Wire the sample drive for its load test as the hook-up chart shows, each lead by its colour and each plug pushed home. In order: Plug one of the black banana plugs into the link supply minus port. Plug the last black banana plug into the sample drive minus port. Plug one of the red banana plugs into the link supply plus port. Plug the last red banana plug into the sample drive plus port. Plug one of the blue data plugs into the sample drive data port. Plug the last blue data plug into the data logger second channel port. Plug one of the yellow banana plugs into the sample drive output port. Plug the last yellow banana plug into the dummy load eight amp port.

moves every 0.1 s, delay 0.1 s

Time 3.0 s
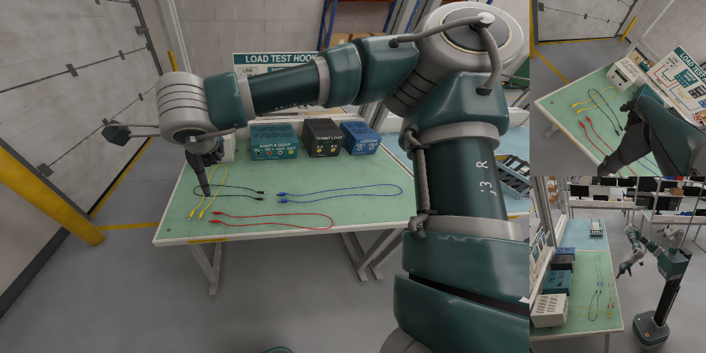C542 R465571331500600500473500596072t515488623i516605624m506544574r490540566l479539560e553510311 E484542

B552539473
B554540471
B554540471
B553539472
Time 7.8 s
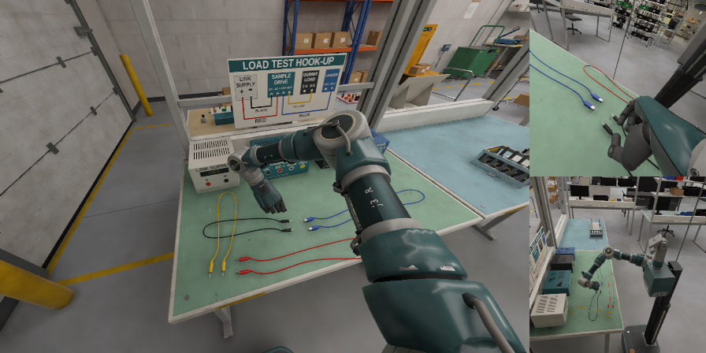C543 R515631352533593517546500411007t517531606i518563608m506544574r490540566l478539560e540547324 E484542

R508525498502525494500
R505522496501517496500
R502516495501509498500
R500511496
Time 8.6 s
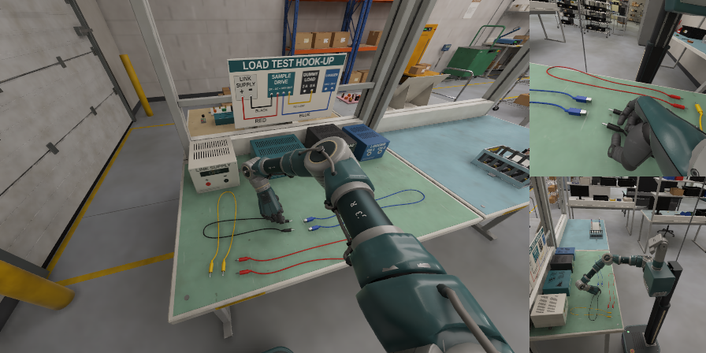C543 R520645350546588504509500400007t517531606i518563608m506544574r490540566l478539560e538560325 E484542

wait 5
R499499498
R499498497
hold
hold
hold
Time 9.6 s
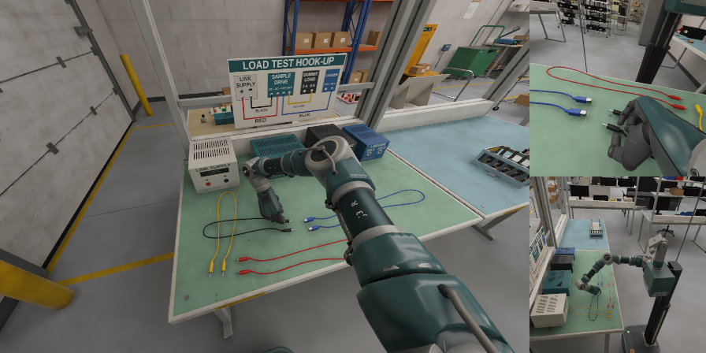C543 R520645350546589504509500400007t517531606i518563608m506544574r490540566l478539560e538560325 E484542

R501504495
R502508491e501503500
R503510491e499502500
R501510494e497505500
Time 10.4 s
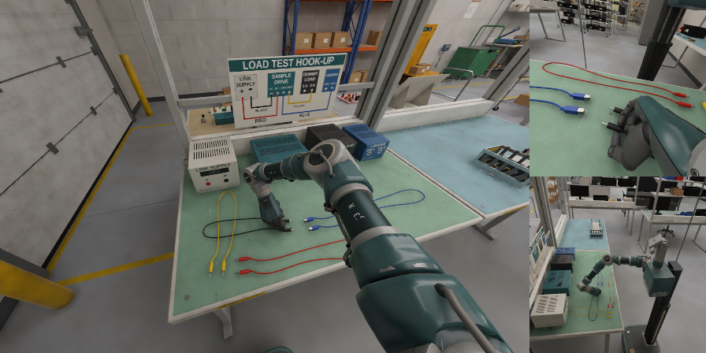C543 R521651349546588504509500400007t517531606i518563608m506544574r490540566l478539560e537562324 E484542

R499503503
R499503501
hold
R500501499
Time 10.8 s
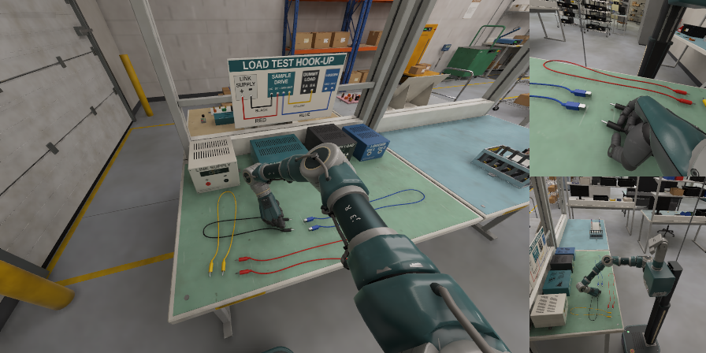C543 R520652350546589504509500400007t518531606i518563607m506544574r490540566l478539560e536564324 E484542

hold
Ri500501501
Rt500502501i500498501
R500502499t500504500i501496500
Rt500504500
Ri500495500e502507499
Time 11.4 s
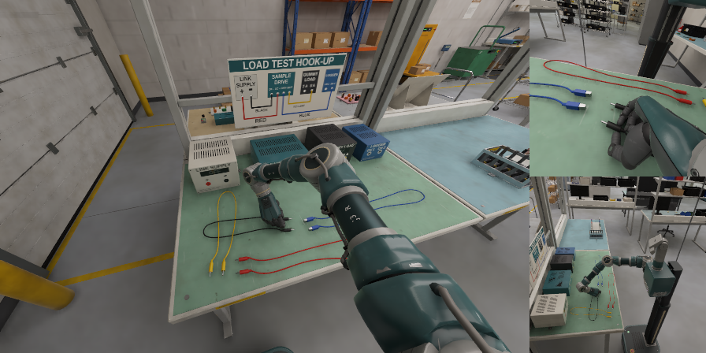C543 R520652350546589504509500400003t518534606i518561608m506544574r490540566l478539560e536564325 E484542

Rt499502500i500496500
Rt500501499i500497499
Rt501511494i502489494m500500497r500500498l501501498
Rt502519487i504482487r500500497
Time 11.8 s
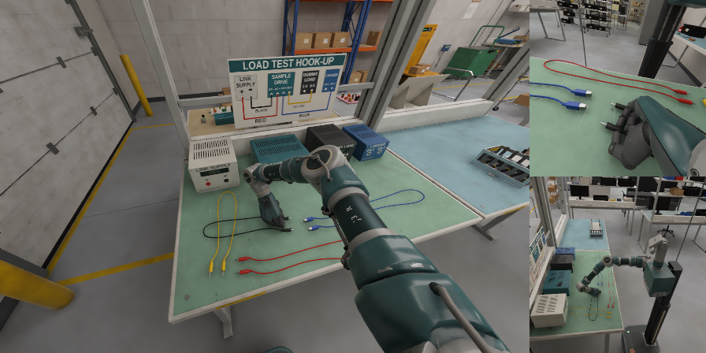C543 R520652350546589504509500400001t518535606i518558607m506543574r490540566l478539559e537565325 E484542

Rt502521486i504481487m500500497l501501497
R500499498t503522486i505480486m500500497r500500497
R500495498m500500497r500500497l500500498
R501490498i505479486m500500497l500500498
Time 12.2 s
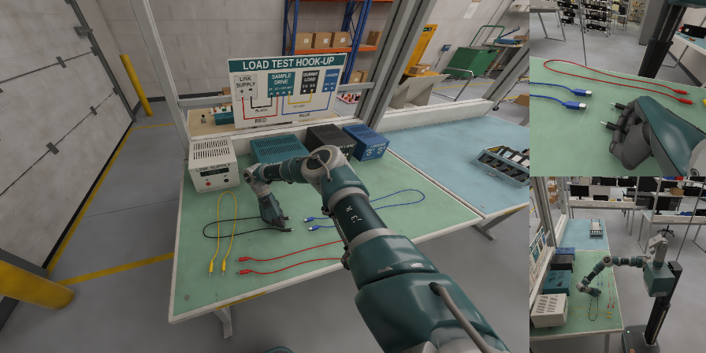C543 R521652350546589504509500400000t518537605i519557607m506544570r490540562l479540556e537565324 E484542

R500484499t502518489i504482488m500500497r500500497l500500498
R500479499t501514492i503486491m500500497l500501498
R499477498t500510495i502490494m500500497r500501497l500501498
R499480498t501509495m500500497r500501497l500501498
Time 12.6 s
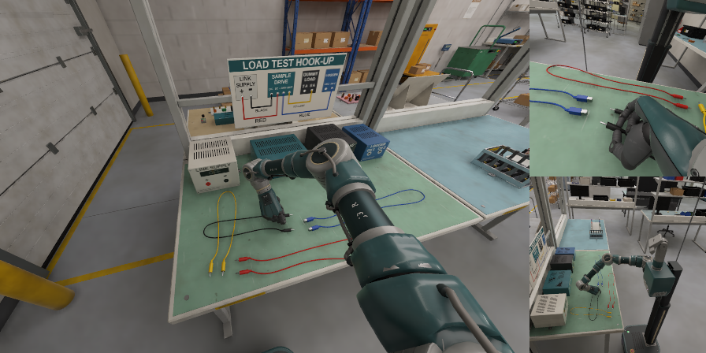C543 R521645350546589504509500400000t518537605i519557607m507544566r490540559l479541554e539561325 E484542

R500485499m500500497l500501498
R500492499
Rm500501499r499501499l500501499
hold
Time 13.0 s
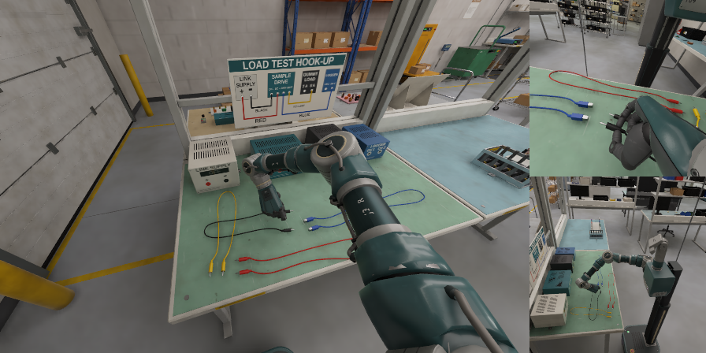C543 R521640350546589504509500400000t518536605i519557607m507544563r490542557l478542551e541557325 E484542

hold
R497496499502495500500
R495492499505489501500
R489489499508481503500
R484490500510476504500
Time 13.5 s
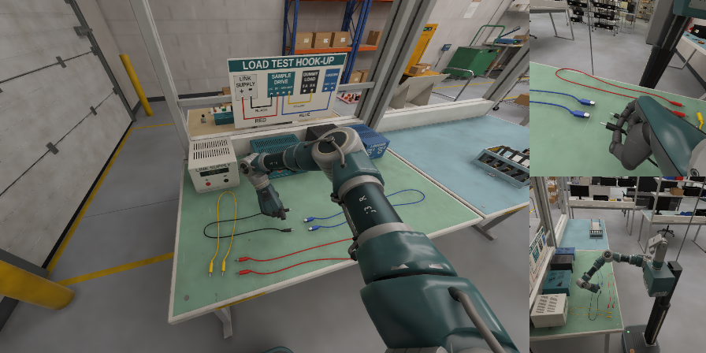C543 R519639350545589513519504402000t518536605i519557607m507545563r490542556l478542551e541554325 E484542

R477490502511474505500r500501499
R472491504511473506500
R468492505510473507500t501511494i502489494
R467494505509473508500t501510495i502490495
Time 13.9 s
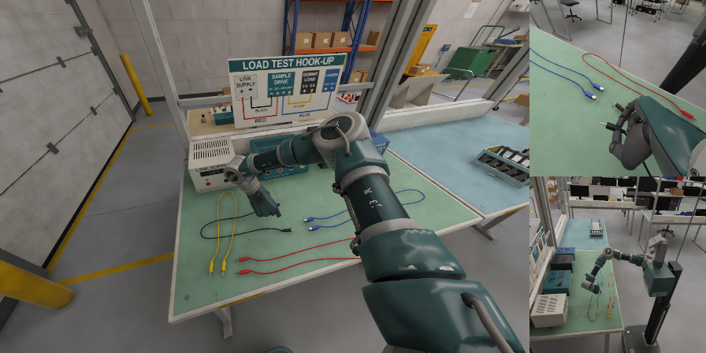C543 R507635354525587542556523420000t518536605i519557607m507545563r490543556l478542551e539544324 E484542

R467495505508474509500
R467496506507473510500
R468498506506473510500
R468500506505473511500t501511494i502489493
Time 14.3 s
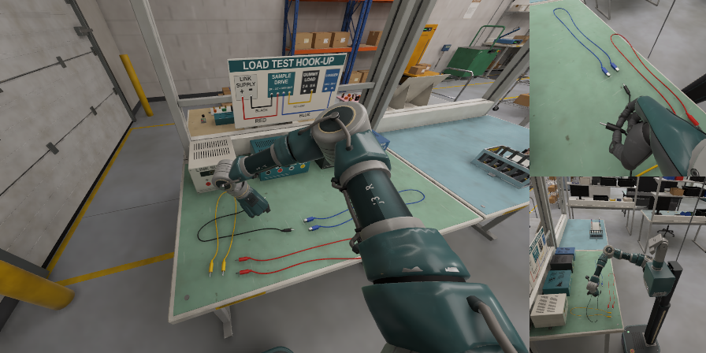C543 R495633357498584554575537445000t518536606i519557607m507545563r490543556l478542551e538541324 E484542

R467502506504473512500t502513493i503487492
R467503507503473512500t502516491i503485490
R467505507502473512500t502518489i504483488
R468506509501473512500t503520487i505481486
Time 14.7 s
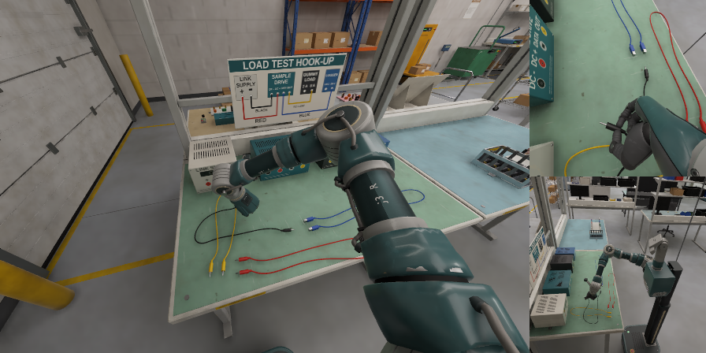C543 R480634360465578551583552478000t518536606i519557607m507545563r490543556l478542551e540541324 E484542

R469507513499473512500t503522485i505479484
R471508517498474512500
R476508522497476511500t503523485i505478484
R481508525497479510500
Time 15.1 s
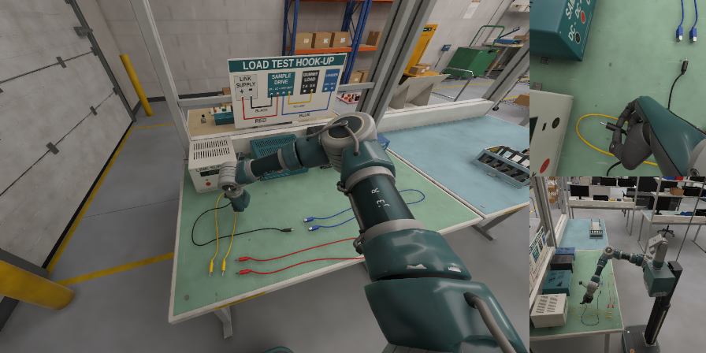C543 R467637365436571531576565506000t518536606i519557607m507545563r490543556l478542551e543546324 E484542

R485506528498486506500
R489505528500494503500
R491502522
R495501514
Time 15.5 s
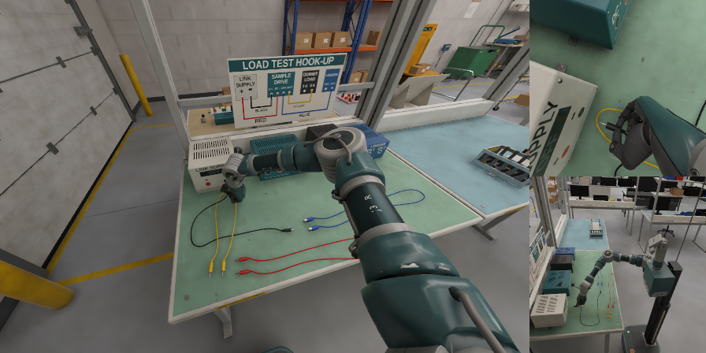C543 R460640377427566518569571517000t518537606i519557608m507545563r490543556l478542551e541555325 E484542

R498500506t502520487i504481486m500501499l500500499
R500500501500500500500t502515491i503485490m500501498r500501499
Rt501511494i502488493
Ri502489493
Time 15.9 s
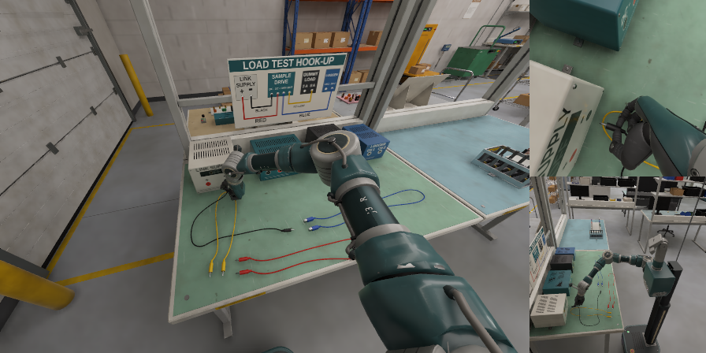C543 R460640379427566518568571517000t518536606i520557608m507546561r490543555l478542550e540556325 E484542

Rm500500501
hold
hold
hold
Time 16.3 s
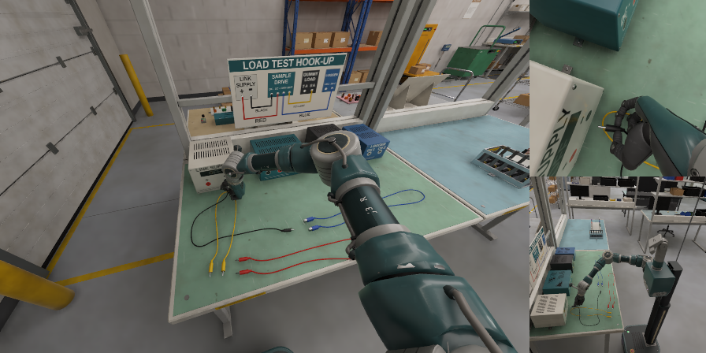C543 R460640379427566518569571517000t516536606i523556607m507546562r490544555l478542550e540556325 E484542

R499500501494503498500t504511494r500500501
R499501503489505496500
R498501503485506496500
R499501502485506496500
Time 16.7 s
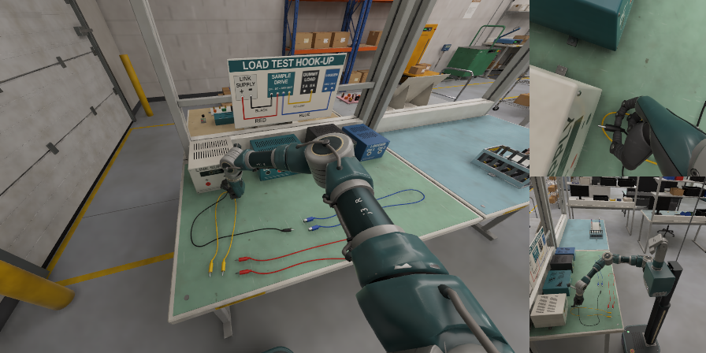C543 R460641380431571513572569504000t517536606i523556607m507546562r490543556l478542550e535559325 E484542

R499498502485506496500
R498498502486506496500
R498498501491504497500
R498499500496502499500t504512493i498489493l501499501
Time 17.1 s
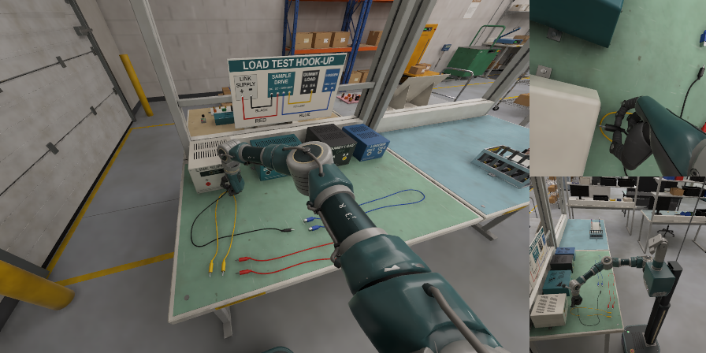C543 R460641381435576505575565486000t517536606i523556607m507546562r490544556l478542550e527562324 E484542

hold
Rt505512493
hold
Ri496489492
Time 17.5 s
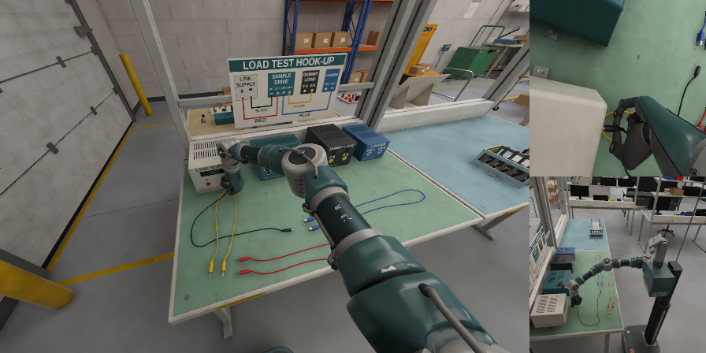C543 R460641381435576504575565485000t518536606i525556607m507546562r490543556l478541551e524563323 E484542

hold
hold
Rt504512494i500489494
hold
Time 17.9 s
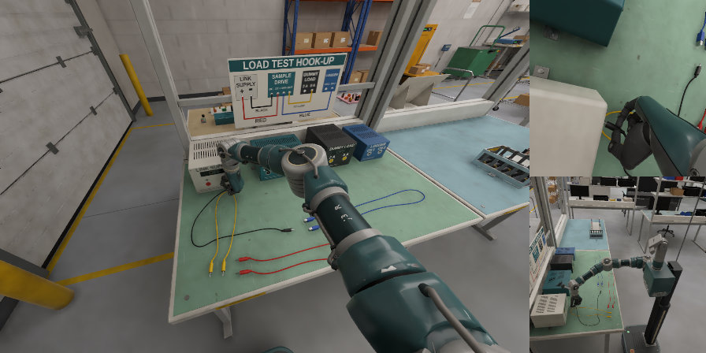C543 R460641382435576504575565485000t520536606i521556607m507546562r490543556l478541551e524563323 E484542

hold
hold
Ri498488491
R500499499503498500500
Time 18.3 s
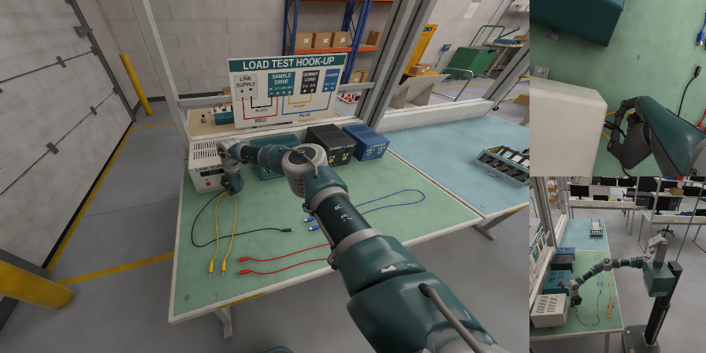C543 R460641382435576504575565485000t521536606i523556608m507546562r490543556l478541551e524563323 E484542

R500499498508494502500
R501499497512491503500i501489493
R501499497514491504500
R501499498514490504500t500511495e520490502
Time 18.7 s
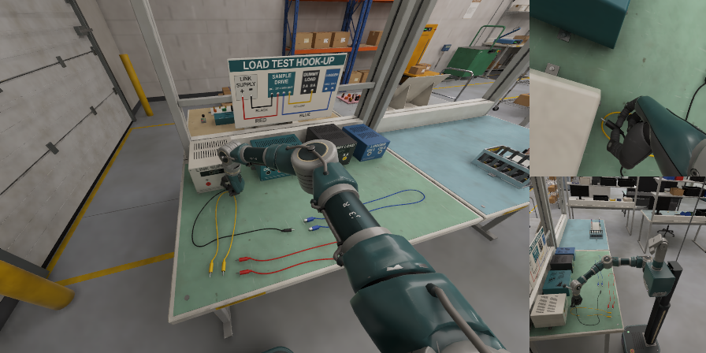C543 R460641381433573507574568499000t522536606i521557608m507546562r490543556l478541551e529561324 E484542

R501501499514490504500
R501501499512492503500i499488492
R500501499508495502500
R500500499504497501500
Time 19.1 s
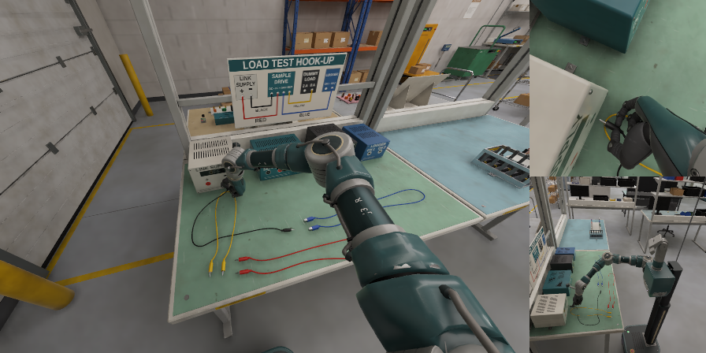C543 R460640382428568511569570520000t521536606i521557608m507546562r490543556l478541551e537557325 E484542

R499500499i501489493
hold
hold
hold
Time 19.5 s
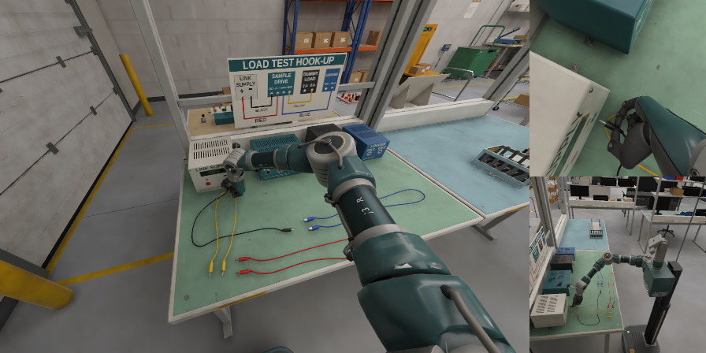C543 R460640382427568511568570523000t521536606i523557608m507546562r490543556l478541551e538557325 E484542

Ri498488492
hold
hold
R500501499497499499500t501510495i498490493
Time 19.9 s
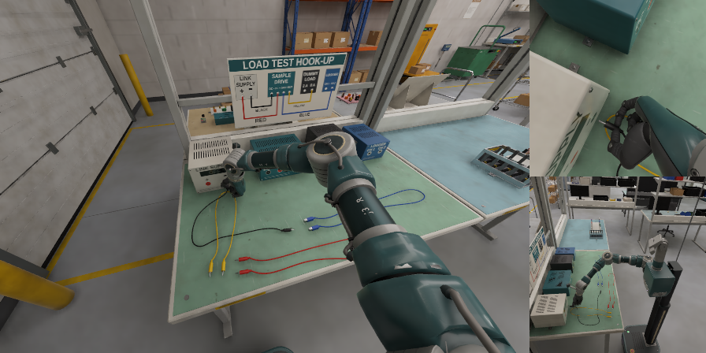C543 R460640382427568511568570523000t521536606i523556608m507546562r490543556l478541551e538557325 E484542

R499502499494498498500t501509496i498491494
R499502499494498498500t501508496i499492495
R499500499495499499500t500507497i500493496
Rt500506497i500494496
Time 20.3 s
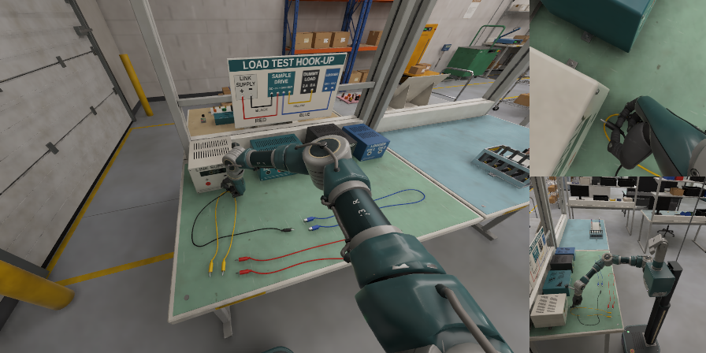C543 R460642382429570505569569520000t521536606i520557608m507546562r490543556l478541551e536559325 E484542

hold
hold
Ri501494497
Rt500505498
hold
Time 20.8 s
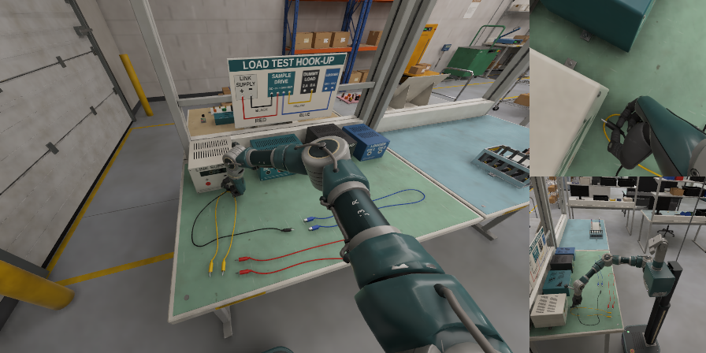C543 R460641382428570504569570518000t520536606i518557608m507546562r490543556l478541551e535559325 E484542

Rt499505498
hold
hold
hold
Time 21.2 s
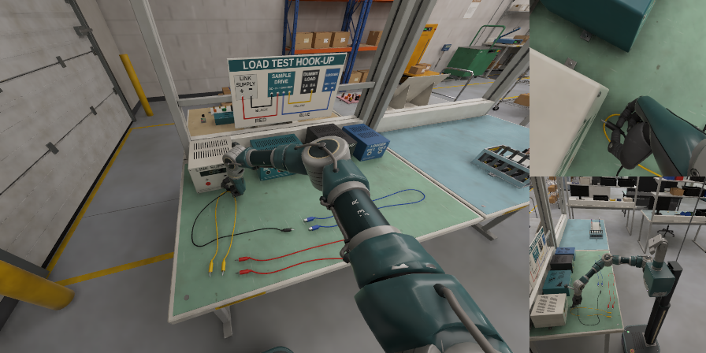C543 R460641382428570504569570518000t520536606i518557608m507546562r490543556l478541551e535559325 E484542

R499498500502499500500
R499496501504498501500
R499496502507498502500
R499497502507498502500
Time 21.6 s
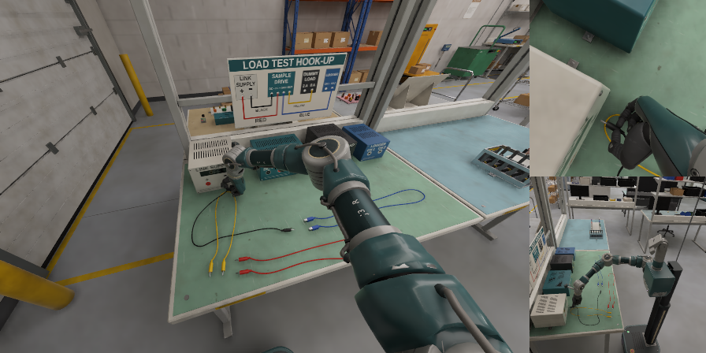C543 R460641382428569505569570521000t519536606i518557608m507546562r490543556l478541551e536559325 E484542

R499498501505498501500
R499498501503499501500
hold
hold
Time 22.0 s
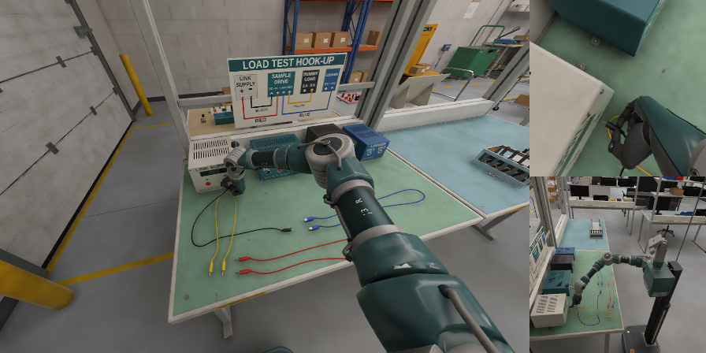C543 R459640383426567508566569528000t519536606i518557608m507546562r490543556l478541551e538558325 E484542

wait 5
R501499499
R501498500
R501498502
R499499503
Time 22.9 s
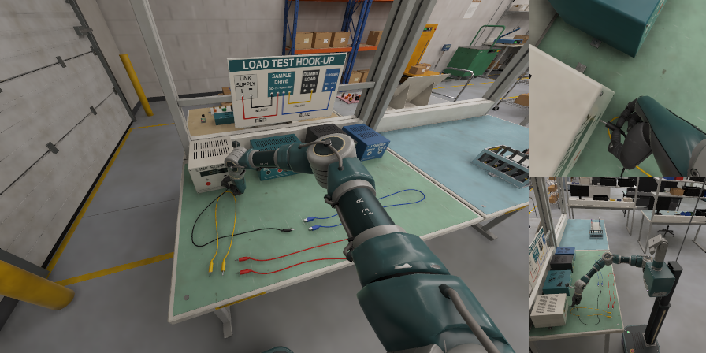C543 R460640384426567508566570528000t519536606i518557608m507546562r490543556l478541551e538558325 E484542

R498500502
R498499502
R499499502
R499499503
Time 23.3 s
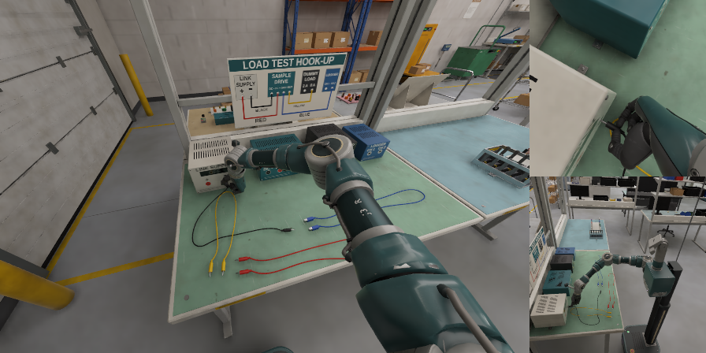C543 R460640385426567508566570528000t519536606i518557608m507546562r490543556l478541551e537559325 E484542

hold
Rt499505498i501493496
Rt500506497i502492495
Rt500508496i502491494
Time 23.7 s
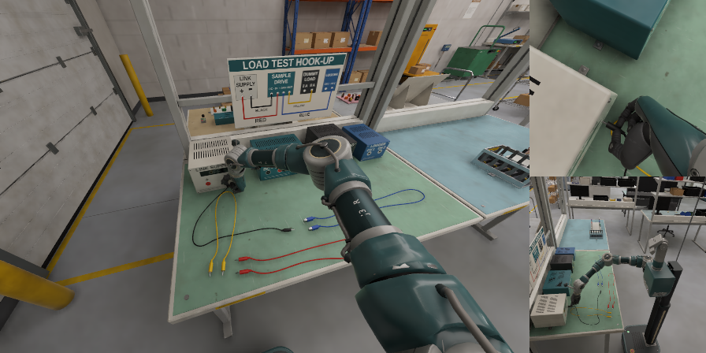C543 R459640386426567508566569528000t518536606i518557608m507546562r490543556l478541551e536559325 E484542

Rt500509495i502490493
Rt500510495i502488492
Rt501511495
Ri502487492
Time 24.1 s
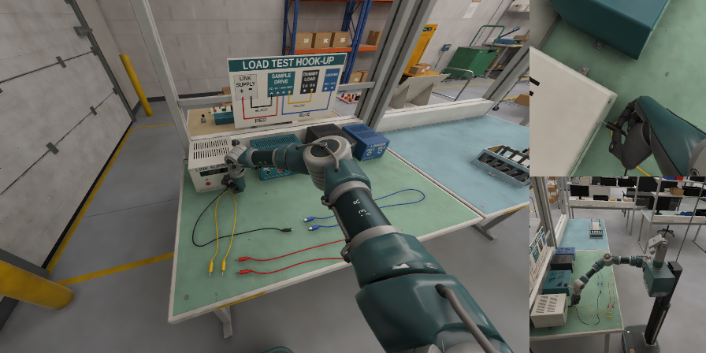C543 R460640386426567508567569528000t518536606i521558609m507546562r490543556l478541551e536559325 E484542

Ri498486490
hold
hold
hold
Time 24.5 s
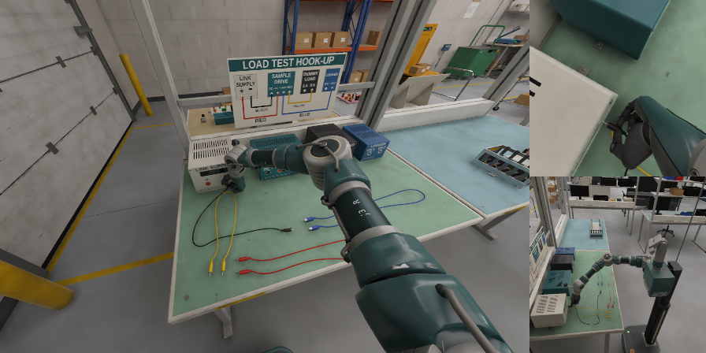C543 R459640386426567508566570528000t517537606i518557608m507546562r490543556l478541551e536559325 E484542

R498499501t503511494
R496499502t503514492i503484489m500499501
R495499504t503512494i503486490
R496498506t503515492i504484488
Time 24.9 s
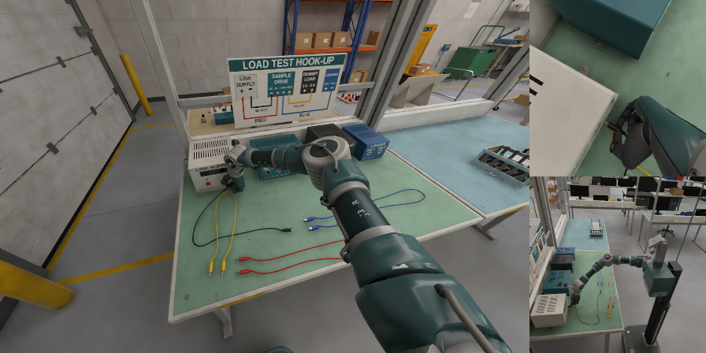C543 R459640387426567508566569528000t517537606i519557608m507545563r490543556l478541551e535560325 E484542

R496498507t503517490i503481486
R496496508t504519488i504479484
R496496509t505521486i505478482
R496496510t506522486i506477481
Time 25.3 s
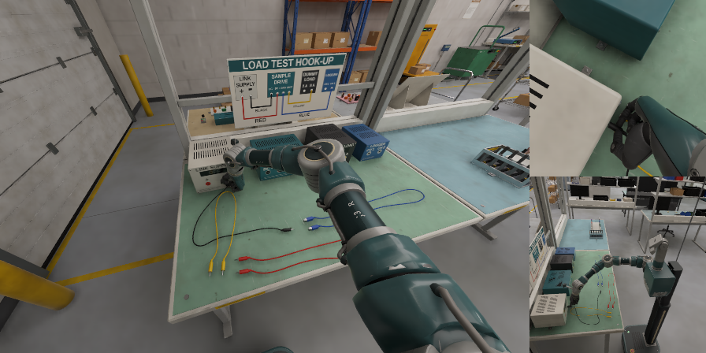C543 R458640389427567508567569527000t516537606i519557608m507545563r490543556l478541551e533561325 E484542

hold
Rt505522484i505477483
hold
hold
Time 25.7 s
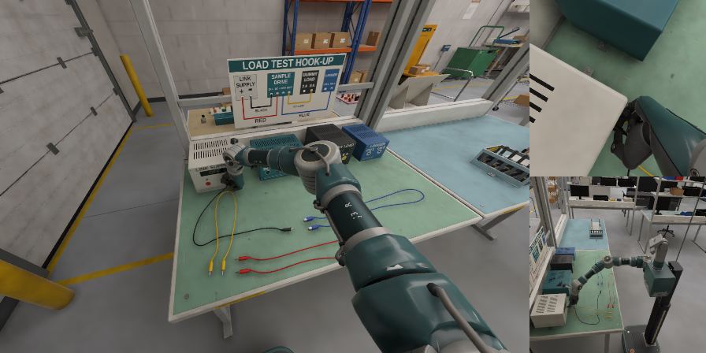C542 R458640391427568508567569527000t516538605i518558608m507545563r490543556l478541551e531562325 E484542

hold
hold
R498496506
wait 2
R498496503
R498497501
R498498499
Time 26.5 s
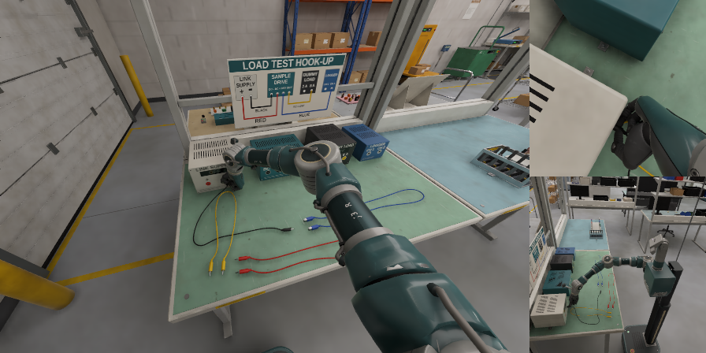C543 R458640390427567508567569527000t516538605i518558608m507545563r490543556l478541551e532562325 E484542

R499499497
R499499496
R499499495
hold
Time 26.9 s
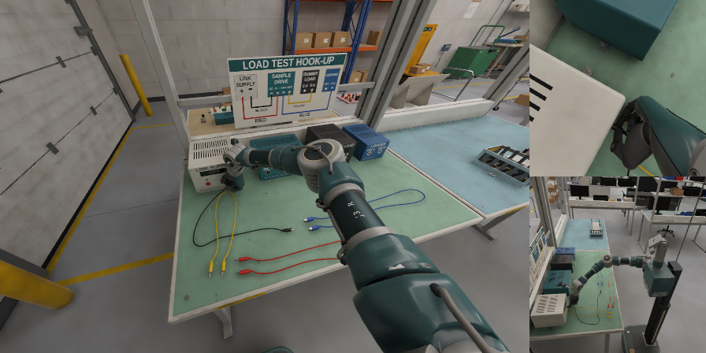C543 R458640389426567508566569528000t517538605i519558608m507545563r490543556l478541551e533561324 E484542

hold
hold
Rt501512493i502487492
R500498497t499500500i500499500
R500497498t500499500i499500500
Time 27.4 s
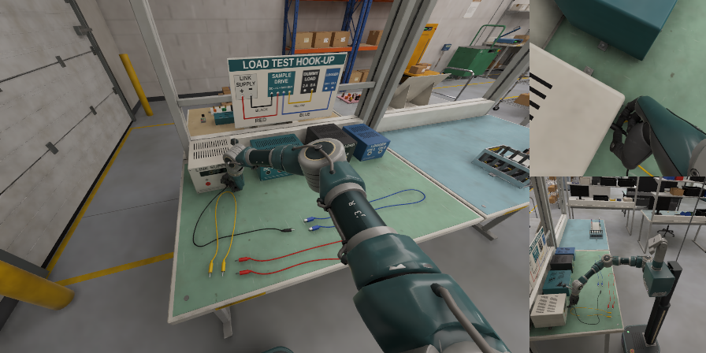C543 R458640388426567508566569528000t518538606i520558609m507545563r490543556l478541551e534560324 E484542

R500497499t499498500i497501499
R501498499t500498500i500501499
R502496500t500497500i500502499
R506492501t500495501i499504499m500499504r500498503l500500502
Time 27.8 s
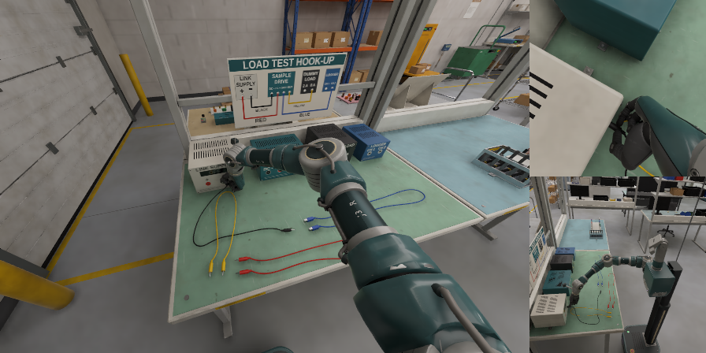C543 R458639389426567508566570528002t517536606i519560609m507545563r490543556l478541551e534560324 E484542

R509488500t500496500m500499507r500499503l500499503
R513484489i499502499m500498507r500498506l501498506
R515482475t500499500m500500506
R517482461i500499500m500500504r500500504l500500503
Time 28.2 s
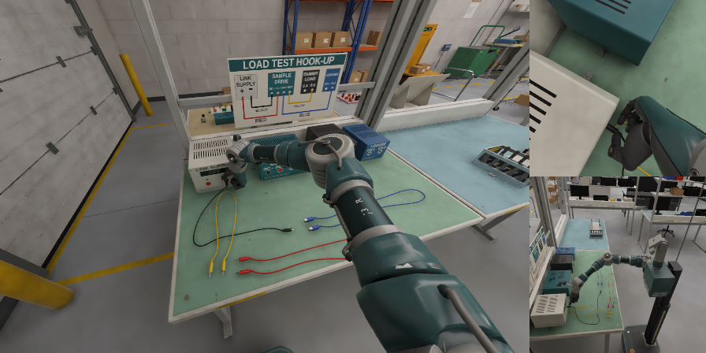C543 R462635388426567508566570528007t517531606i518564608m507543569r490542560l478540554e539557324 E484542

R515484455m500501503r500500502l500500502e532474496
R511488458r500500502l500500502
R507492467m500500501
R504496481r500500502
